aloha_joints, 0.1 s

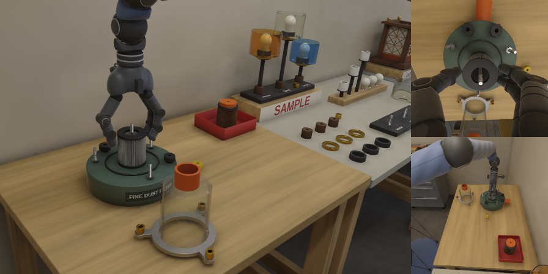R joints 110 12 -122 78 -67 25 -86, 896 -32 918, -1 0 -100, -48 -88 0, 79, tips 0 -52 177, 15 50 178, -15 50 178. Torso joints 635. Camera 387 713 1345, 35 -83 -43, -91 -41 7
[1.921, 0.215, -2.137, 1.367, -1.161, 0.431, -1.499, 0.52, 0.000, -0.052, 0.177, 0.015, 0.050, 0.178, -0.015, 0.050, 0.178, 0.635]

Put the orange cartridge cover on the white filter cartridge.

[1.938, 0.216, -2.131, 1.368, -1.174, 0.444, -1.502, 0.53, 0.000, -0.052, 0.177, 0.015, 0.050, 0.178, -0.015, 0.050, 0.178, 0.635]
